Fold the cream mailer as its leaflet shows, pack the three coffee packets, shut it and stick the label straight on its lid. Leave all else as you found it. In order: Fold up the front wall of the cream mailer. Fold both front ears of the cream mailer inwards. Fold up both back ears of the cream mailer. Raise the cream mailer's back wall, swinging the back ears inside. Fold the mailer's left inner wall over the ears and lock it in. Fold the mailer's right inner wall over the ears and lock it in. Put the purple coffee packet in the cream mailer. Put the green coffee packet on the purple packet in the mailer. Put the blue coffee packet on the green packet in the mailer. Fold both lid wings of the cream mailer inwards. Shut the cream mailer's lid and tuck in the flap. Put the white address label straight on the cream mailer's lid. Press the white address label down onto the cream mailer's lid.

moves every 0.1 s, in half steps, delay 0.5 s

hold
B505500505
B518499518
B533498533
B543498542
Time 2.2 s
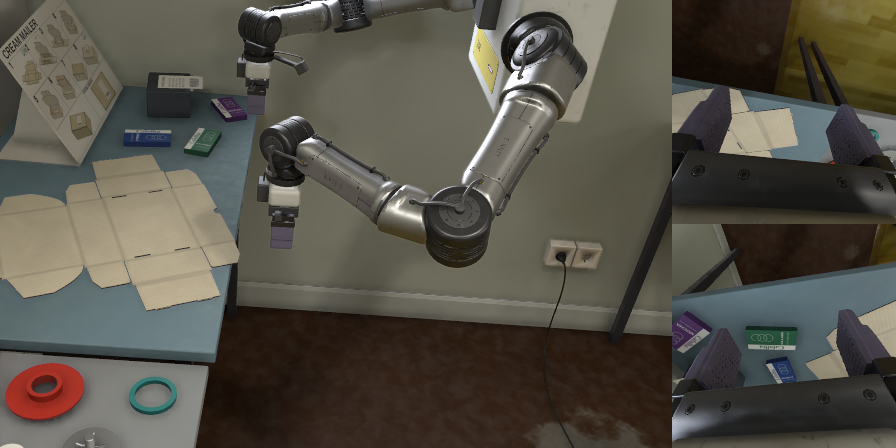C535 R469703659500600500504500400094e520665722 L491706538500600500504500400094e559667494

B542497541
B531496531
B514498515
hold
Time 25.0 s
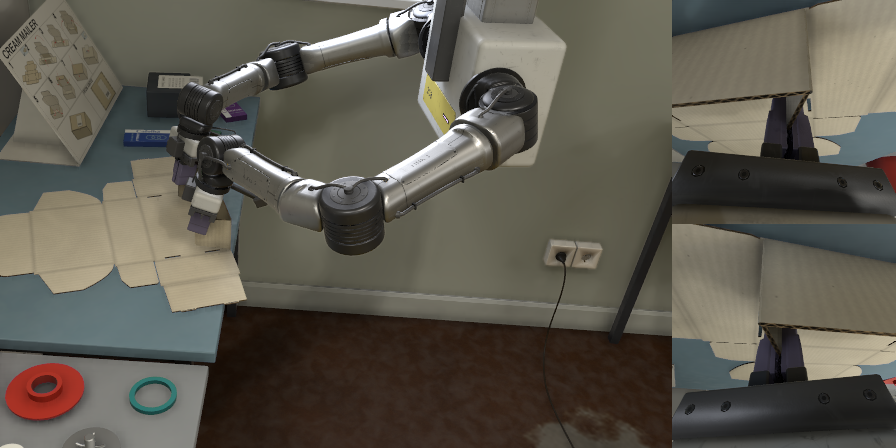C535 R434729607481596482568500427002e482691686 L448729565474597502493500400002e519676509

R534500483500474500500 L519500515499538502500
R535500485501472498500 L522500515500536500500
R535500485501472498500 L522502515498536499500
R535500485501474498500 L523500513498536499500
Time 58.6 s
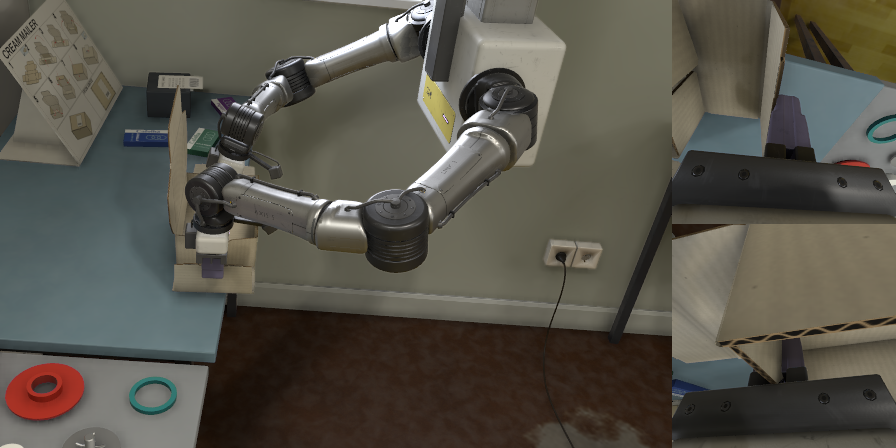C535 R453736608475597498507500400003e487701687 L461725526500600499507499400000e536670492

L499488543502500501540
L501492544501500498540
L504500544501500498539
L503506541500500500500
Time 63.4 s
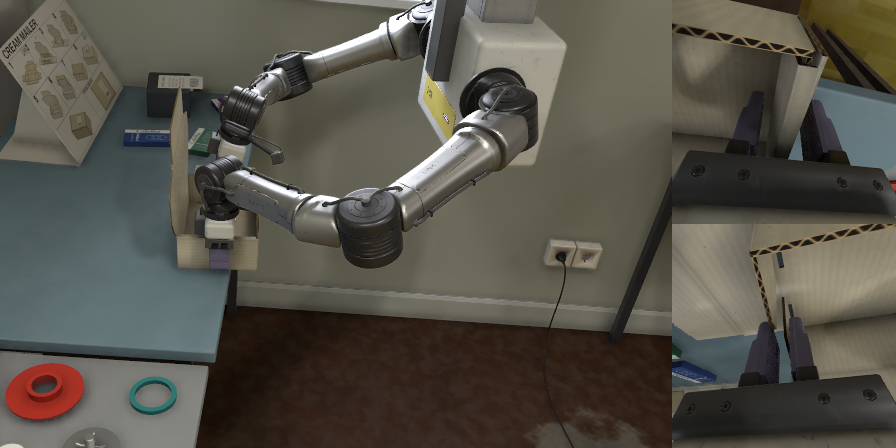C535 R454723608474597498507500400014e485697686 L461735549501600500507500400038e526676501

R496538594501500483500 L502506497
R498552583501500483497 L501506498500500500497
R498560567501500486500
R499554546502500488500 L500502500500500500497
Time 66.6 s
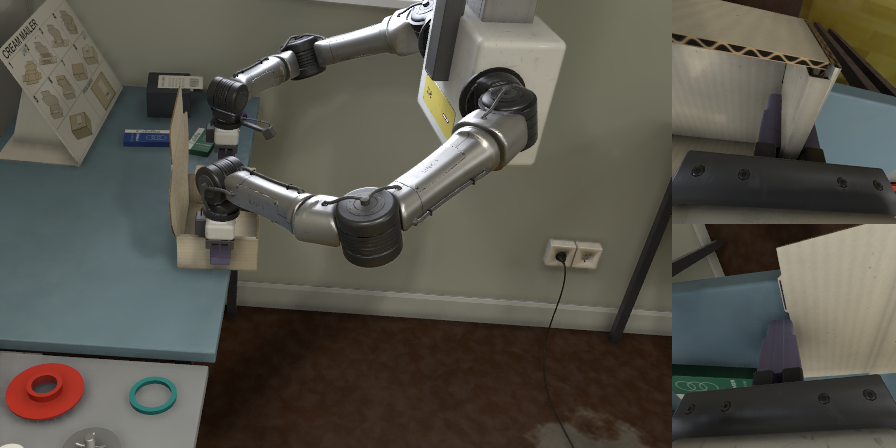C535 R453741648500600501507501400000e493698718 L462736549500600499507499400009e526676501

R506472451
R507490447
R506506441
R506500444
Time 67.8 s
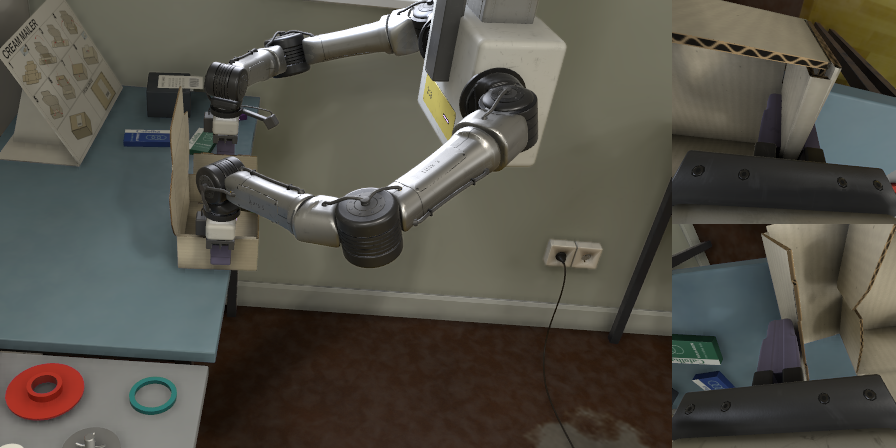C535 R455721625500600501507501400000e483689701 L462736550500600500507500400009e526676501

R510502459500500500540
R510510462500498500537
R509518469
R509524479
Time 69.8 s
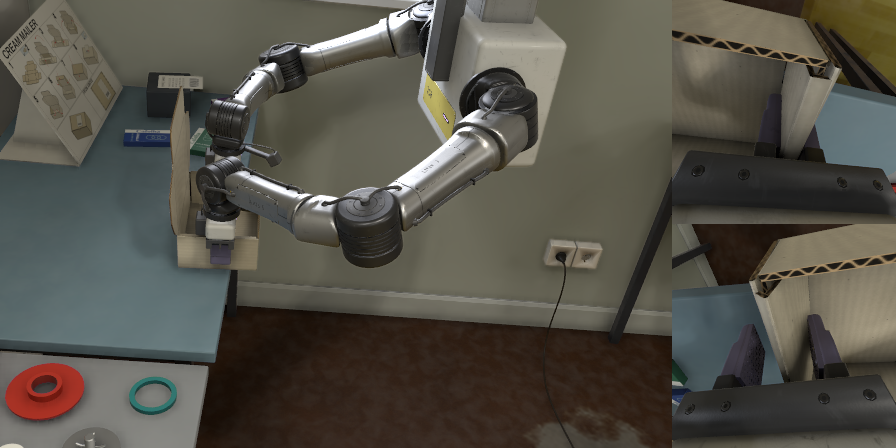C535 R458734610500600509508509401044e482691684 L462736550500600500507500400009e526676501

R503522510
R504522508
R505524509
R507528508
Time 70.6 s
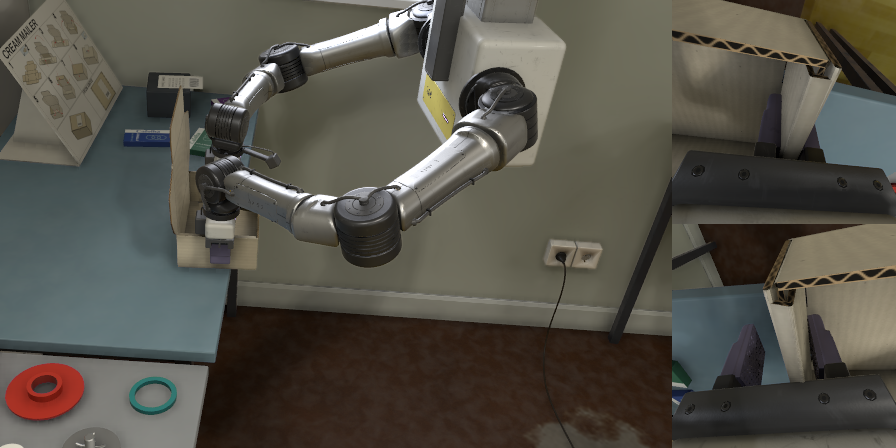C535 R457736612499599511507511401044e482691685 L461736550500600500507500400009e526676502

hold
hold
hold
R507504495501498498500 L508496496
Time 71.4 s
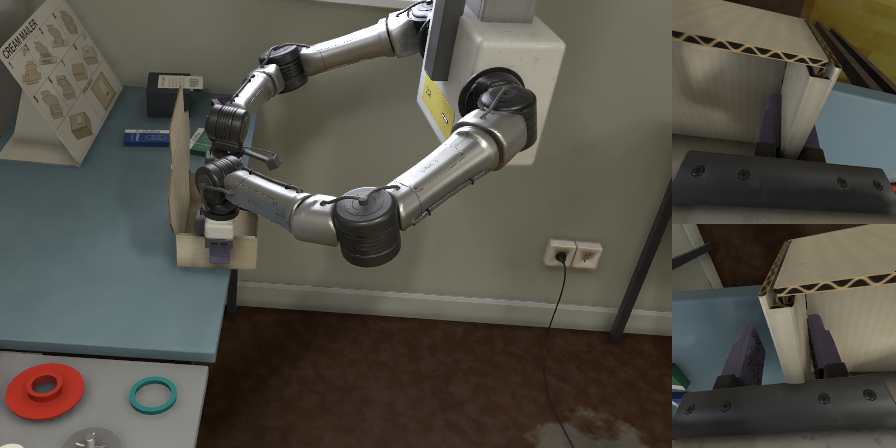C535 R457737612499599510507510401044e482692685 L461736550500600500506500400009e526676502

hold
R503500500
hold
R499500502 L499500502
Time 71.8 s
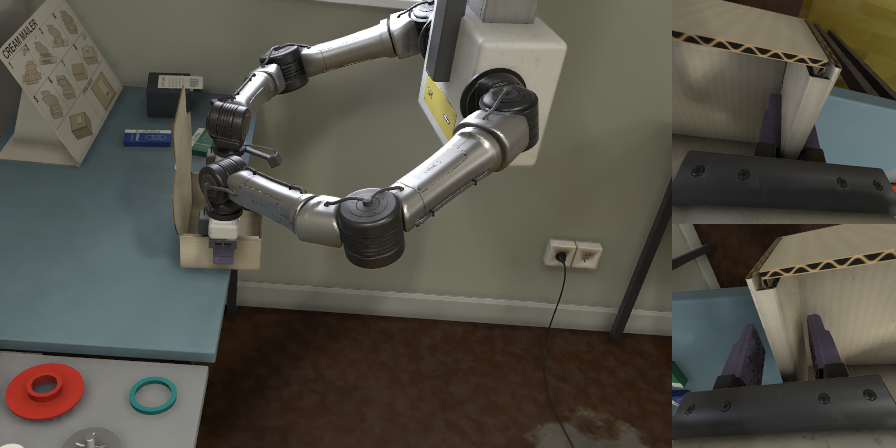C535 R458734610500600509507509401044e482691684 L463735549500600500507500400009e527675501

R498500506 L495500506 B500500503
R498500512500502500500 L493500512500502500500 B500500506
R499500517500504500500 L489500517500504500500 B500500510
R497500523500506500500 L485500522500506500500 B500500512
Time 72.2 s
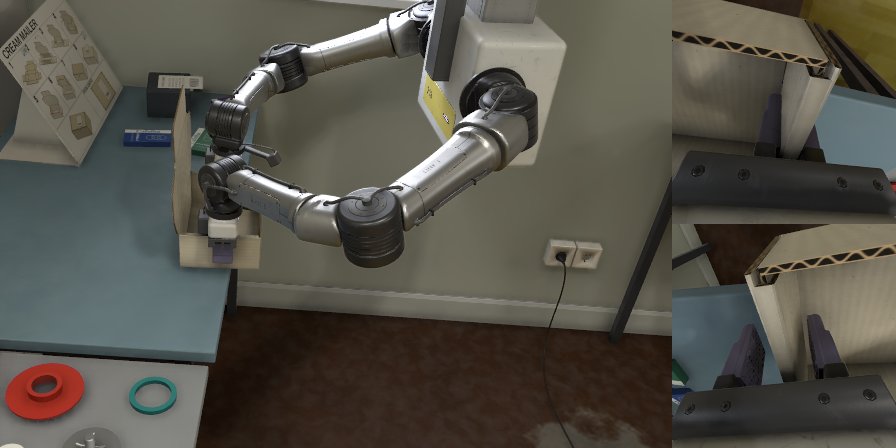C535 R458734610500600509507509401044e482691684 L463735550500600500507500400009e527675501

R496500527500506500500 L484500526500506500500 B500500515
R495502532500506500500 L482500532502506501500 B500500517
R497502536500508500500 L480500535502508501500 B500500519
R497502539500510500500 L479500537500508500500 B500500521
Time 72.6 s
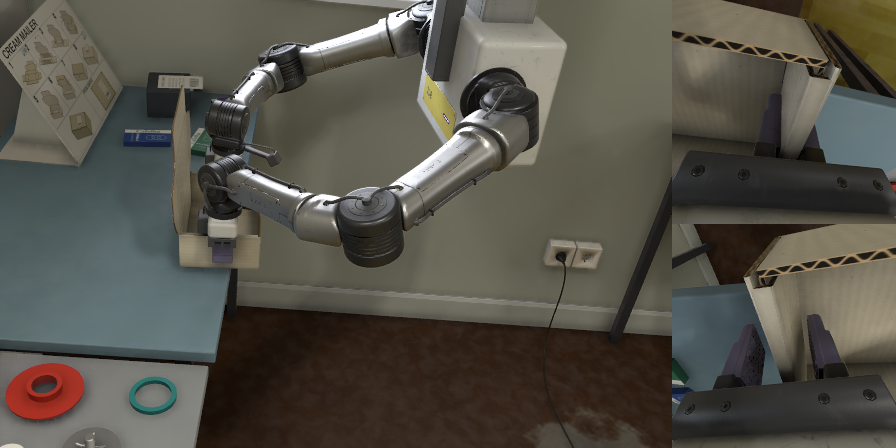C535 R458734610500600509508509401044e481691684 L463735550500600499507499400009e527675501

R496500540500508500500 L477500538500508500500 B500500522
R494500539500508500500e500494538 L476500540500508500500 B500500522
R494500539500508500500 L476498540500510500500 B500500522
R494500539500510500500 L477498538500510500500 B500500522
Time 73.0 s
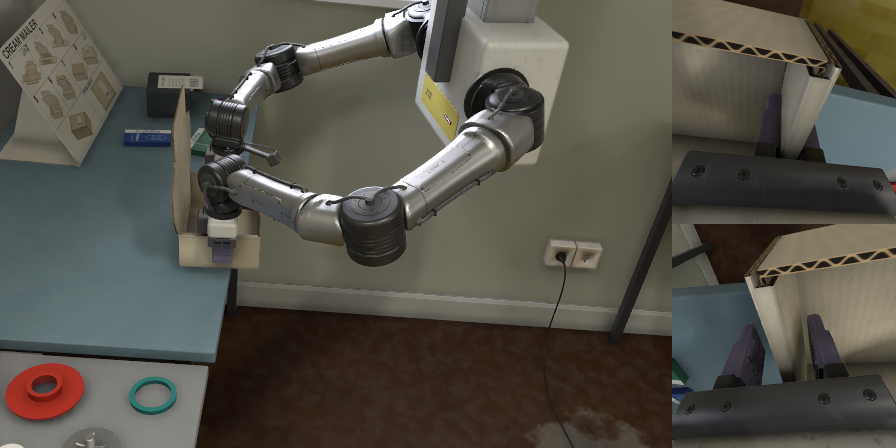C535 R458734610500600509508509401044e479691684 L462735550500600500507500400009e528676503

R497500539500510500500 L479500537502508501500e475496528 B500500521
R496500537500508500500 L480500535502508501500 B500500520
R497500533500506500500 L481500533500506500500 B500500518
R496500530500506500500 L484500530500506500500 B500500516
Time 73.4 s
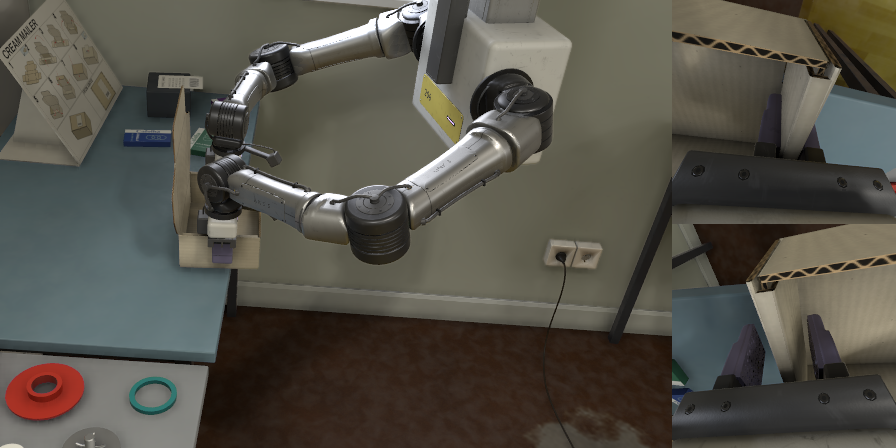C535 R458734610499600509508509401044e476691685 L462735550500600499508499400009e530677506

R497500526500506500500 L486500524500506500500 B500500514
R498502519 L488500518500504500500 B500500511
R498500512501502498500 L492500514 B500500508
R498500509500502500500 L497500508502502501500 B500500505
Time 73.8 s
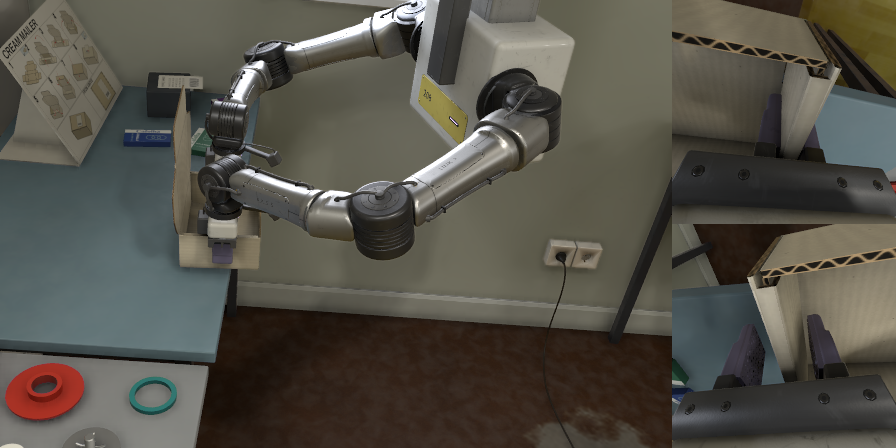C535 R458734610499600509507509401044e473691686 L463735550500600500507500400009e532677508

L498500503
hold
hold
hold
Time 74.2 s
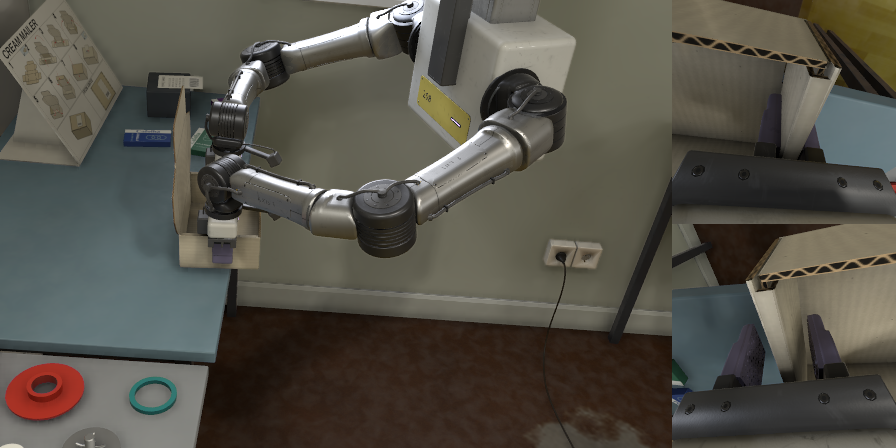C535 R458734610499600509508509401044e471691686 L463735550500600499508499400009e533677511

hold
L500500500
R500502500 L500502500
Re503494500 Le500494503
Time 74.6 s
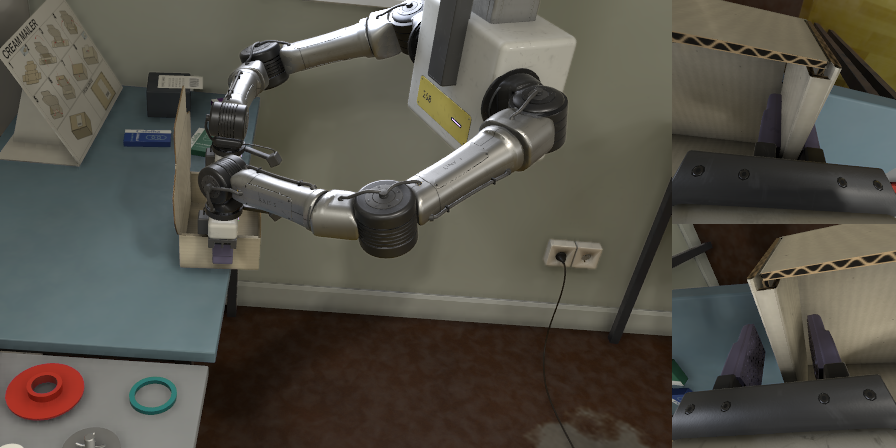C535 R458734610499600509508509401044e470691686 L463735550500600500508500400009e534677511

Re504488501 Le499490504
Re506484499 Le501486506
Re506484499 Le501488506
Re506482499 Le499484507
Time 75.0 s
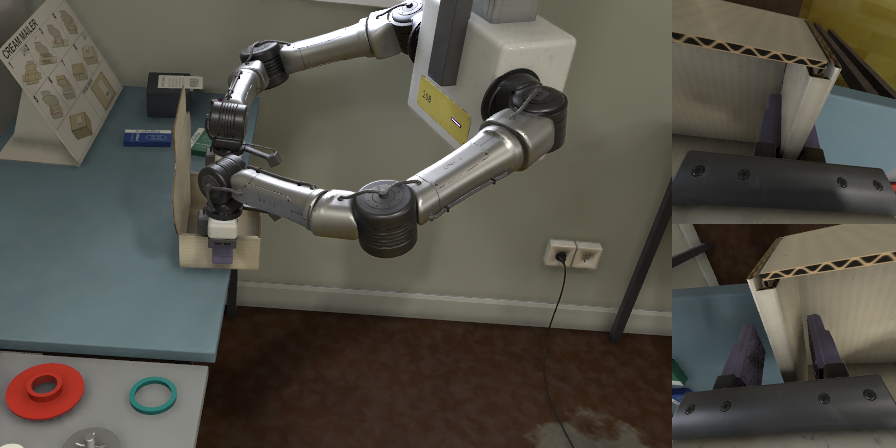C535 R458734610499600509508509401044e470691686 L463735550500600500508500400009e534677511

Re507480498 Le501484508
Re508476499 Le501480508
Re508476499 Le500478510
Re507476498 Le500480510
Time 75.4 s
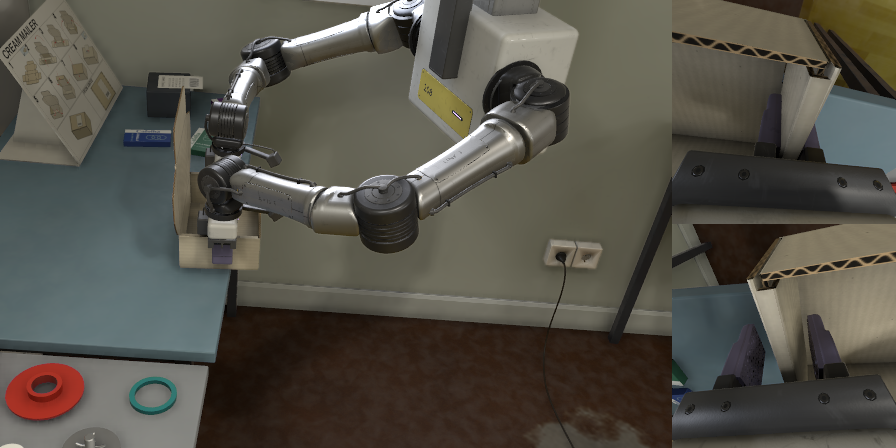C535 R458734610499600509508509401044e471689686 L462735550500600500508500400009e534675512

Re507476498 Le501482511
Re508476496 Le500482513
Re508476496 Le500480513
Re508476496 Le500478513
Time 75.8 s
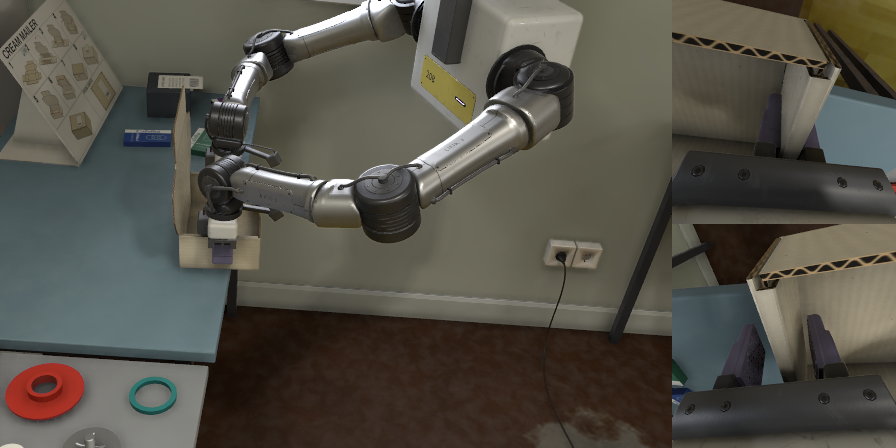C535 R458734610499600509508509401044e472684686 L463735550500600500508500400009e534671513

Re509476495 Le500480513
Re508480496 Le500482513
R500498500e505484497 Le500486510
Re504486498 L500498500e499490507
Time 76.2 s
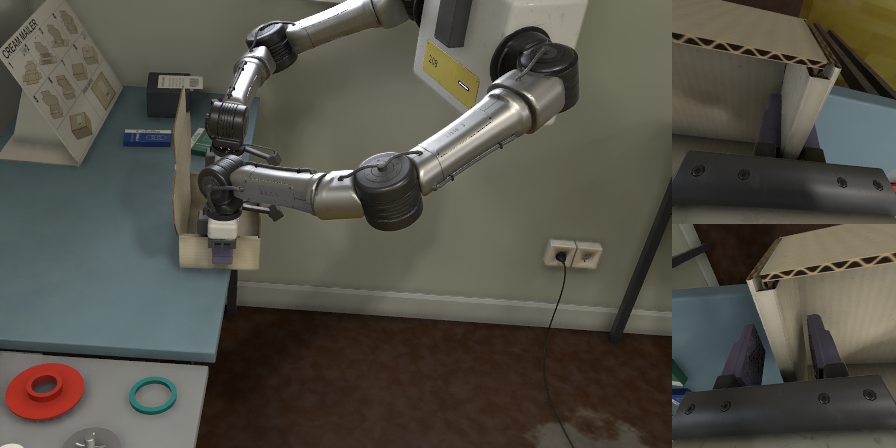C535 R458734610499600509508509401044e474679685 L463735550500600500508500400009e534667516

Le501492506
hold
hold
hold
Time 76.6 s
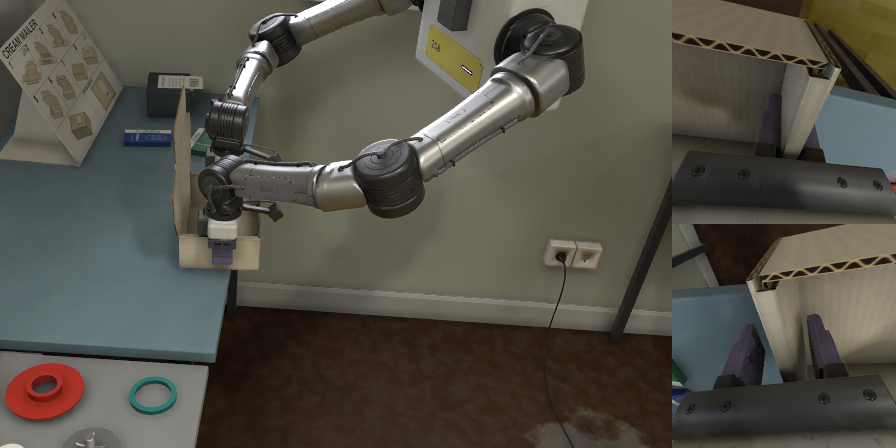C535 R458734610499600509508509401044e476674684 L463735550500600500508500400009e534663519

hold
hold
Re517524501
Re534550499
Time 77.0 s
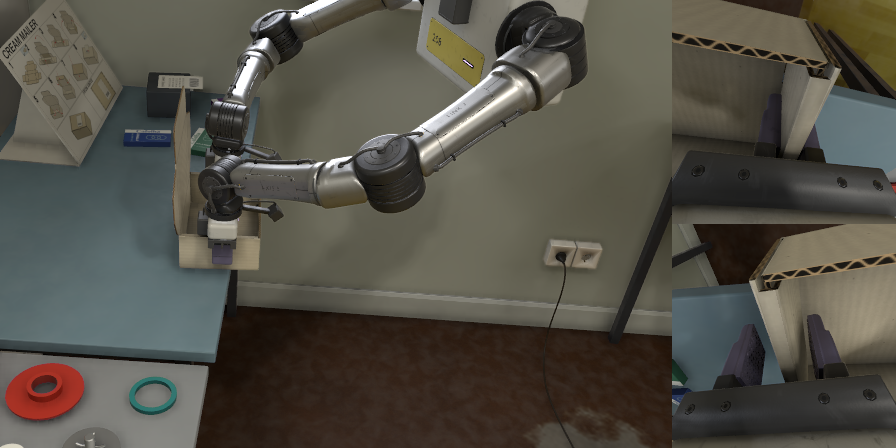C535 R458734610499600509508509401044e477672683 L463735549500600500508500400009e534661520

R503502500e545560495
Re546560491
Re548556485
Re551554481
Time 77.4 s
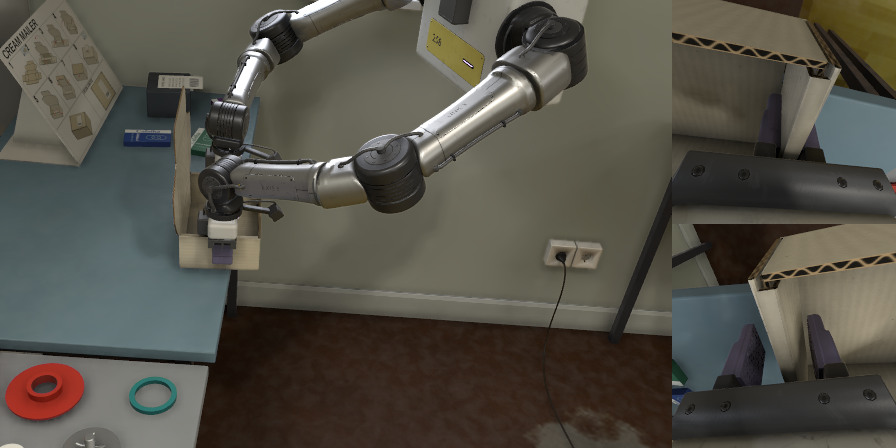C535 R458734610499600509508509401044e477672683 L463735550500600500508500400009e534661520

Re551550477
Re551548471
Re553544466
Re554540461
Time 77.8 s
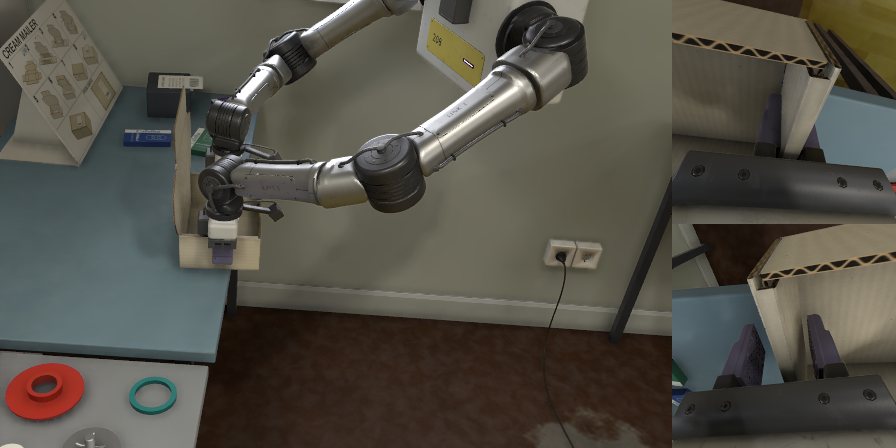C535 R458734610500600509508509401044e485683682 L463735550500600500508500400009e534661520

Re554536458
Re553532456
Re551526451
Re551520449
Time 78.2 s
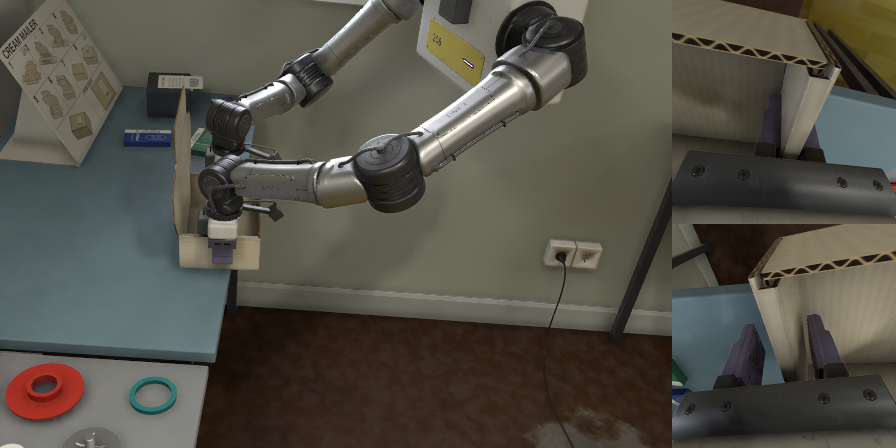C535 R458734610500600509508509401044e496695678 L463735550500600500508500400009e534661520

Re543514452
hold
hold
hold
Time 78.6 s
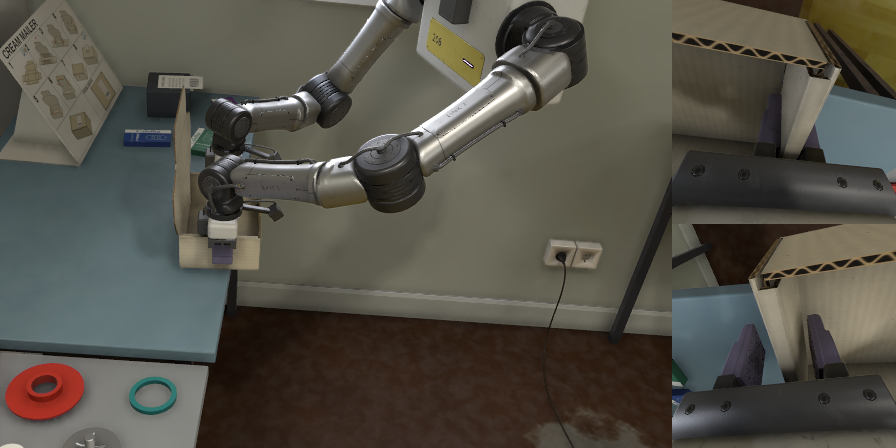C535 R458734610500600509508509401044e508703669 L463735550500600500508500400009e534661520

hold
hold
R498486499498500516500 L503498500500498500500
R494470501496500530500 L506498499500496500500
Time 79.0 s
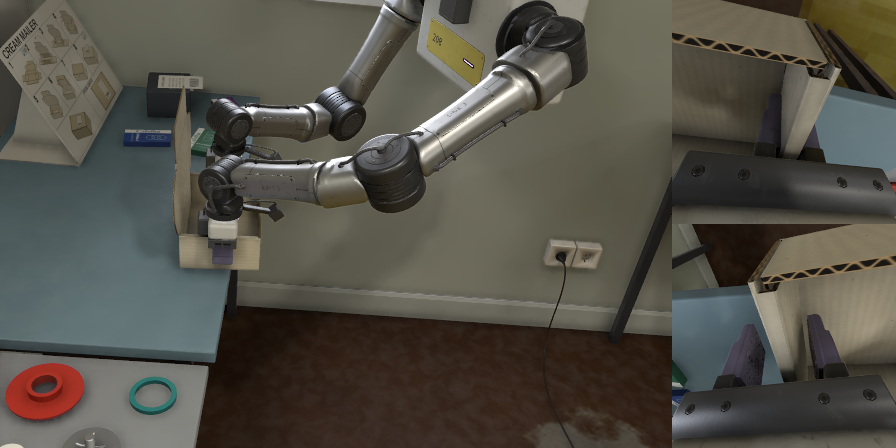C535 R458734610499600509508509401044e517706660 L463735549500600500508500400009e534661520

R494458501496500537500 L506500499501496498500
R493448499496500537500 L503500500
R491444498497500539500
R491446505497500539500
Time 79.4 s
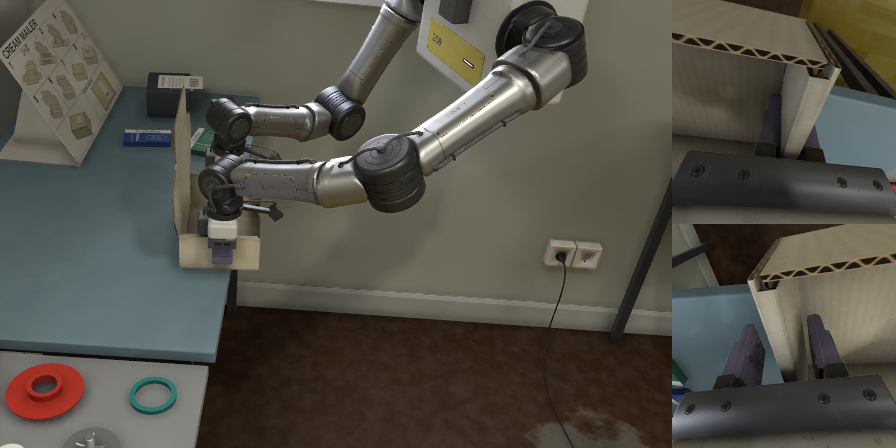C535 R458734610498600509508509401044e516706660 L463735549500600500508500400009e534661520

R491452521496500537500
R492464539497502533537
R492484555494510521500
R491500562491520508500 L499500502
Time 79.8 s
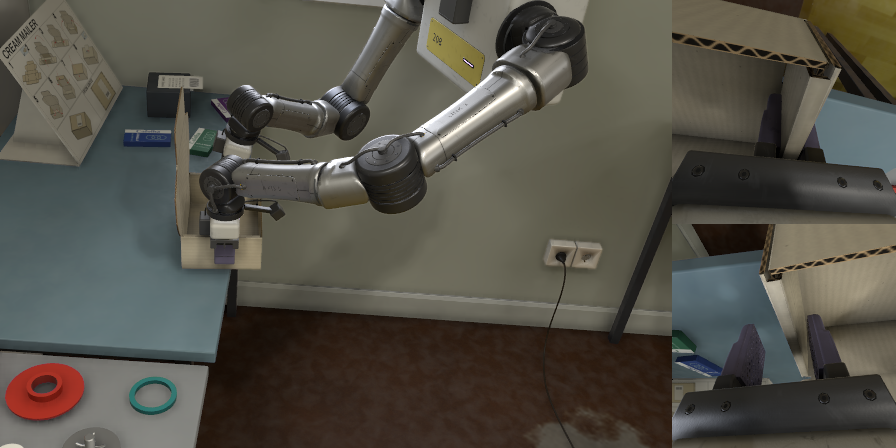C535 R456724610470595506505508400044e519708665 L464735549501600500510500401009e534661520

R493506563492524501500 L496500505500496500500
R495506565491524498500 L494500508502490501500
R493504566491524498500 L489500514502484501500
R495504565490524500500 L485500522500480500500
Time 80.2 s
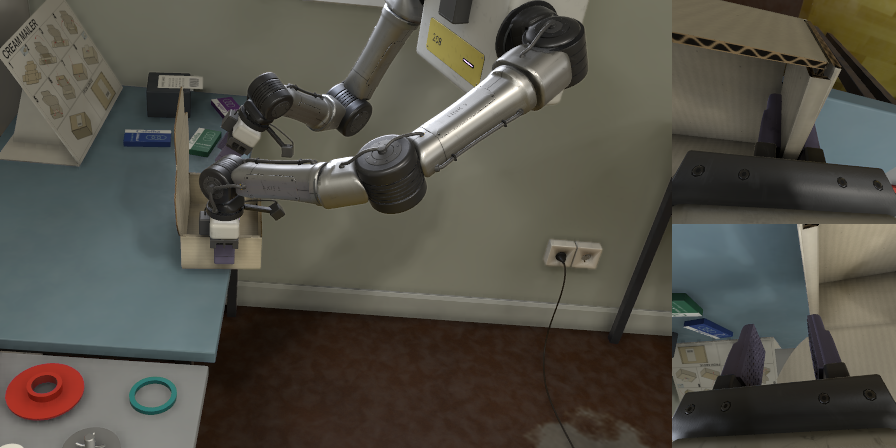C535 R454714616447585504502506400044e521709673 L464735549501600500510500401009e534661520

R495506565490524500500 L481498523500478500500
R494506562490524500500 L483498522500478500500
R496504553493522499500 L486498517500482500500
R498504542494516498500 L490498513502488501500
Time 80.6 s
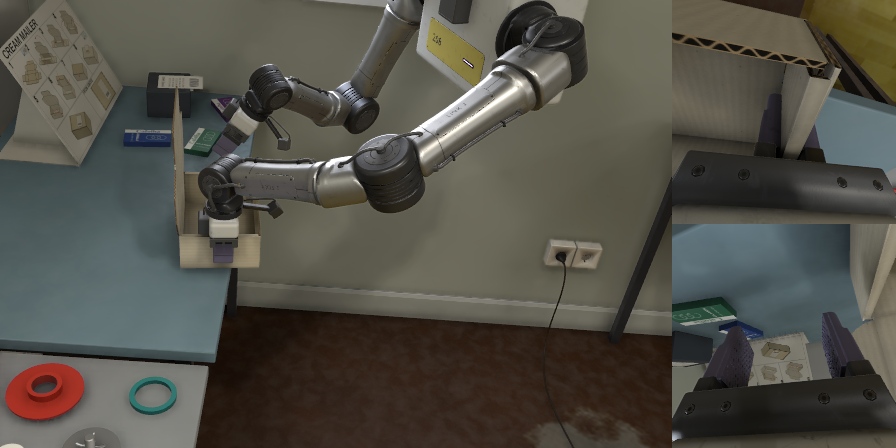C535 R453715630447584507485499401073e526711681 L463735550500600500515500401009e533661520

R497502523496508499500
L499500502
hold
hold
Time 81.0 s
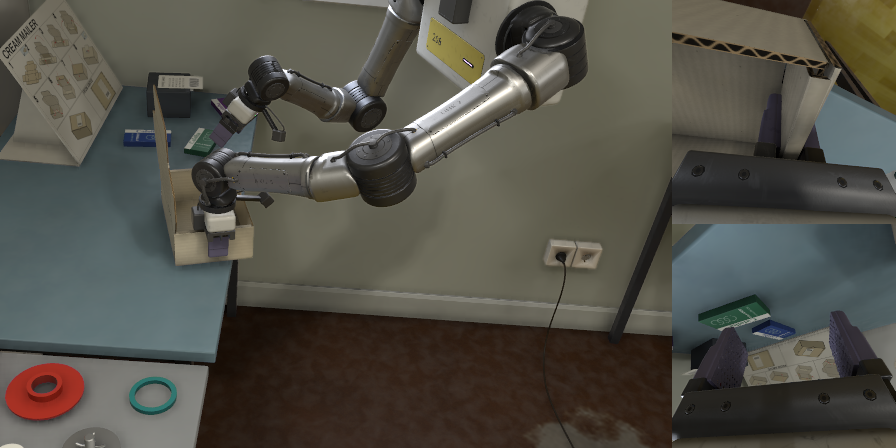C535 R452717643449585510467491406081e531712686 L459735556501600500531500405009e531662526

R498502529497508500500 L500500500500500500521
R494504562494516501500e513498531
R494506582493520499500e516498538
R493506586493522499500e518498535
